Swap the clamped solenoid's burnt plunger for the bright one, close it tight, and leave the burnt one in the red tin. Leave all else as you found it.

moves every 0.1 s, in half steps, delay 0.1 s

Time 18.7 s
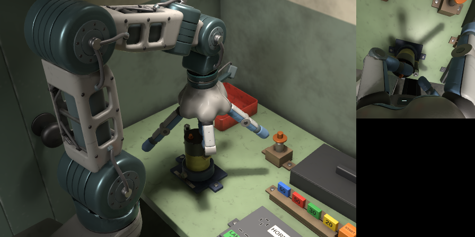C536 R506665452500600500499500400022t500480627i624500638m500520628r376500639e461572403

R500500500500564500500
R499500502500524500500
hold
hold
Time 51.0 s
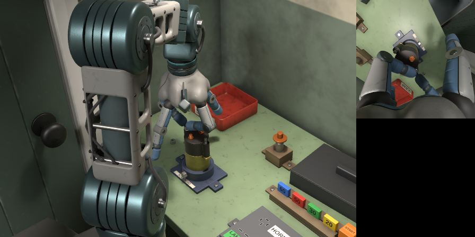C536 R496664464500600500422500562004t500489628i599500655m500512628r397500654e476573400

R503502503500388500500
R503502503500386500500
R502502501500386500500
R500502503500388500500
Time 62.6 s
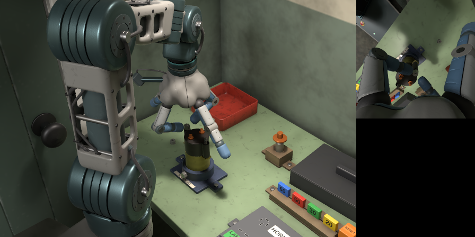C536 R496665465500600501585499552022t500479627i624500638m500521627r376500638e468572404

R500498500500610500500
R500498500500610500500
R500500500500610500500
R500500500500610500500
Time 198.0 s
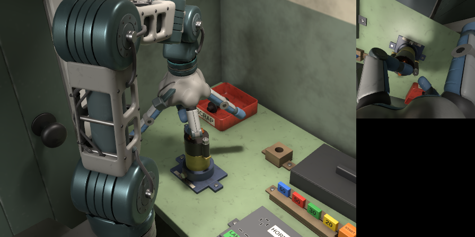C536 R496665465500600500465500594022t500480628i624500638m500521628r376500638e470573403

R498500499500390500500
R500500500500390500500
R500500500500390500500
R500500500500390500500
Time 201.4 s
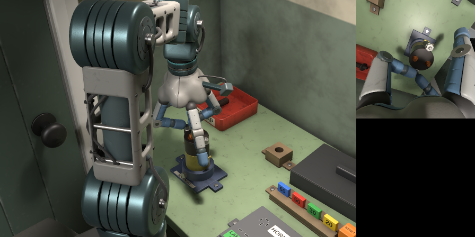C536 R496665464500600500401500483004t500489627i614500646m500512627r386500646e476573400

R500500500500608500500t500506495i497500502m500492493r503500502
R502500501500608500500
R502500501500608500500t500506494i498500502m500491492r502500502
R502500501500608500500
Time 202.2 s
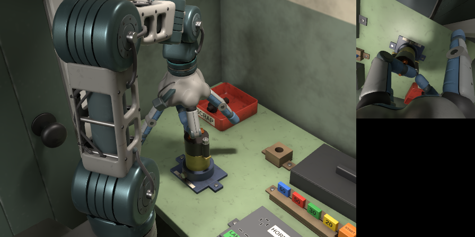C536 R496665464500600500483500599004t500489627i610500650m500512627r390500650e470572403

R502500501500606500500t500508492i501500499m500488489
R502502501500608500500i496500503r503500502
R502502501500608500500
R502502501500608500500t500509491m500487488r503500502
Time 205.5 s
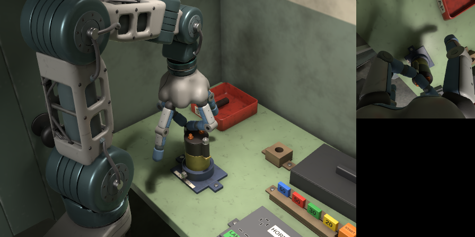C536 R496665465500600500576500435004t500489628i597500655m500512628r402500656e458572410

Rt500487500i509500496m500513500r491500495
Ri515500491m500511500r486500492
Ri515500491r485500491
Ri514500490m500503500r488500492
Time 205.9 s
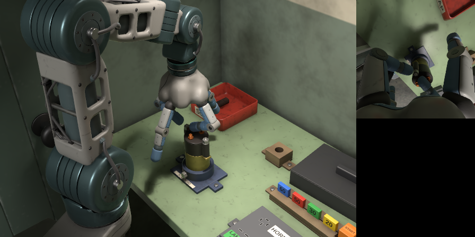C536 R496665465500600500576500435025t500478627i605500652m500522627r395500652e458572410

Ri512500491r492500494
Ri510500492r494500495
R500492500r494500495
R500480500r495500495
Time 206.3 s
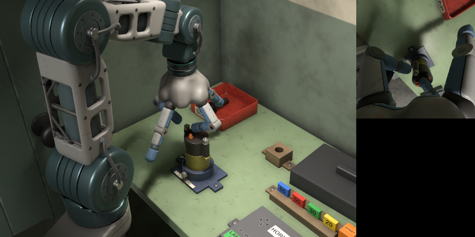C536 R496665465500600500576500435030t500475627i621500641m500525628r382500644e458572410

R500466500r495500495
R500456500
R500448500
R500448500
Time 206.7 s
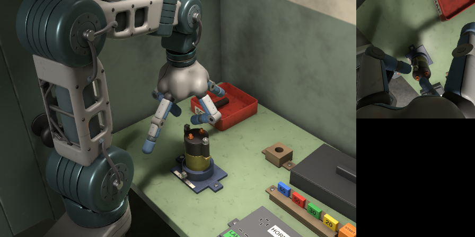C536 R496658465500600500576500435030t500475627i624500639m500525628r377500639e456572408

R501456498
R501468498
R500482500
hold
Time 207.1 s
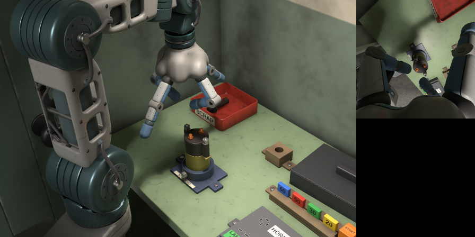C536 R496649464500600500576500435031t500475627i624500639m500525628r376500638e455572406

hold
hold
R504488493t500498500m500502500
R507476485t500487510m500514513
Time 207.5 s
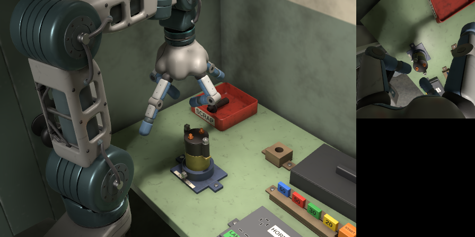C536 R496648465500600500576500435031t500475627i624500639m500525628r376500638e455572406

R512462479t500480525m500524529
R514452475t500466528m500534527
R513446472t500464518m500534516
R513446472t500460506m500535506
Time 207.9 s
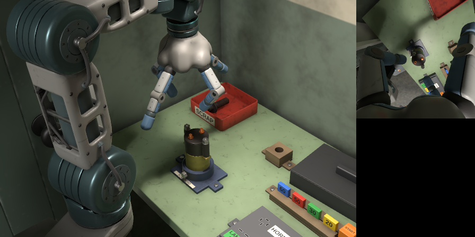C536 R498641461500600501576500435074t500453651i624500639m500547652r376500638e454572403

R515448473t500470502m500536502
R514450475m500526500
R511458478t500490499
R507470482
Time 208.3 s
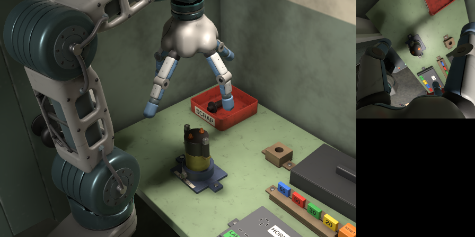C536 R501630455500600500576500435159t500411659i624500639m500589659r376500638e454572400

hold
R503496497
hold
R500500500
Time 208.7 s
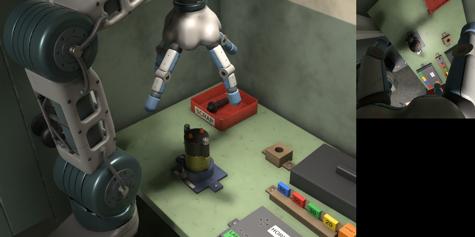C536 R502626453500600500576500435161t500407657i624500639m500593658r376500638e455572399

hold
hold
hold
hold
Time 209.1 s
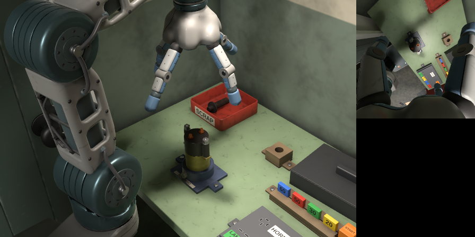C536 R502626453500600500576500435161t500407657i624500639m500593658r376500638e455572399

hold
hold
hold
hold
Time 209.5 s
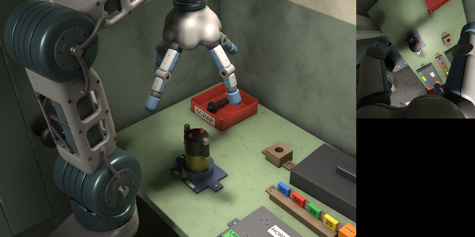C536 R502626453500600500576500435161t500407657i624500639m500593658r376500638e455572399

hold
hold
hold
hold
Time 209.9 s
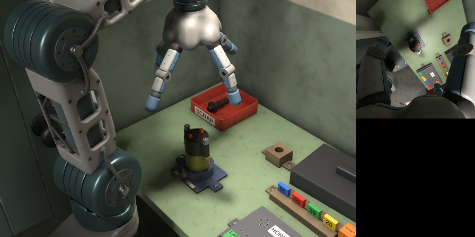C536 R502626453500600500576500435161t500407657i624500639m500593658r376500638e455572399

done
